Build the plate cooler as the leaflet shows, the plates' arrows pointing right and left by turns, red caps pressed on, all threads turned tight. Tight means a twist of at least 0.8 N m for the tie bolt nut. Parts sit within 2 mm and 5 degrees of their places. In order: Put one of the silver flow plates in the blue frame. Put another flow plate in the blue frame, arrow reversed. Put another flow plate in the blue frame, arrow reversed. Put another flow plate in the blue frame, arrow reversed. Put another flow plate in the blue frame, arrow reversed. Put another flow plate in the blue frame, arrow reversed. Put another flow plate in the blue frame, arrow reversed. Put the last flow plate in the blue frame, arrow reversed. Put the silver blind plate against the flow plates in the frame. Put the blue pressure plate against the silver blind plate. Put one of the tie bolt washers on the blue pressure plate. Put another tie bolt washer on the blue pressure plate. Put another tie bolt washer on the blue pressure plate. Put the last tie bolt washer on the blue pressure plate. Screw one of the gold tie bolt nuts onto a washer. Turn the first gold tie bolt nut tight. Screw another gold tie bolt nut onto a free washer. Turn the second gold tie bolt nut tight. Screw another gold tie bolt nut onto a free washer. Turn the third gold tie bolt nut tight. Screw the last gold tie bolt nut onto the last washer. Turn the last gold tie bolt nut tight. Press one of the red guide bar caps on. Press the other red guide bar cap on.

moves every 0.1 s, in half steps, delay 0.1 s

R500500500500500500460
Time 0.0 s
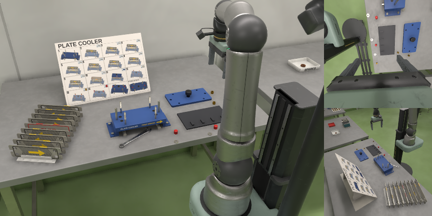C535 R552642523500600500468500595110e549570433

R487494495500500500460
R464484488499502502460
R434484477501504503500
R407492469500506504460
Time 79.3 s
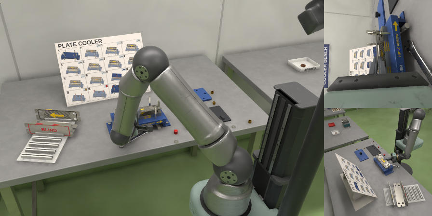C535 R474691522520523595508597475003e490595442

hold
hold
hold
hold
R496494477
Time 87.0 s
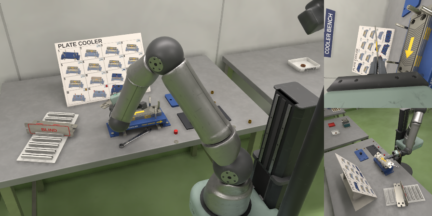C535 R460674524497516599530594486003e498587437

R560524493525534535500
R536534497516522521500
R513538499507510509500
R502526501
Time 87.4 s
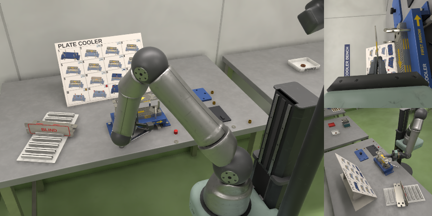C535 R473678522518501598501600499003e488595439

hold
R500500500
hold
hold
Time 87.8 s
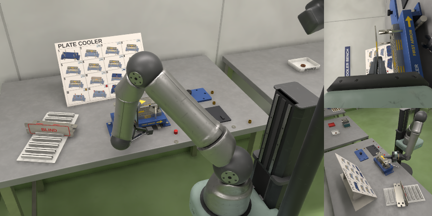C535 R474682522520500598500600500003e486598440

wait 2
R500502500
R500506500
R498510499500498500500
R498512499
R500512500
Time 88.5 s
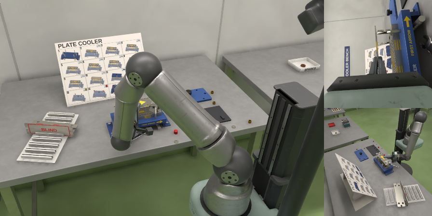C535 R473683522519500598500600500003e485599441

R500510500498500499500
R500512500493500497500
R500512500489500496500
R500514500483500494500
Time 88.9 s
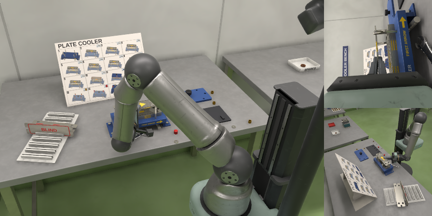C535 R473686522519502598501600497003e484600441

R500516500479500492500
R500516500477500493500
R500514500477500493500
R500510500483500494500
